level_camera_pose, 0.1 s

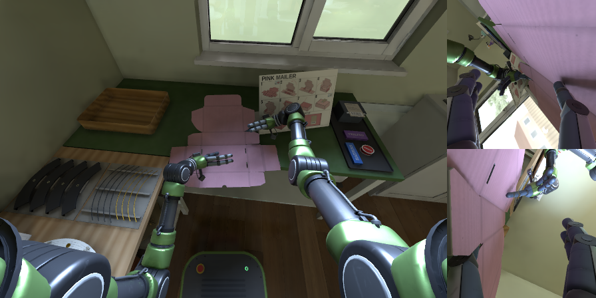R 117 592 575, -94 9 -34, 12 -82 -55, 126, tips 0 -79 144, 12 74 147, -12 74 147. L -9 628 448, 87 21 44, -47 62 63, 122, tips 0 65 149, 12 -74 147, -12 -74 147. Base. Head 0 52. Camera 687, 0 79 61, 100 0 0
R529648394406509466512418445126t500500500i500500500m500500500 L498657362587521544453562563122t500500500i500500500m500500500 B500500500 E500500

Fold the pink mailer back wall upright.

R533642389407492465526417450119t500506503 L499660362588521543454564562126t500518492
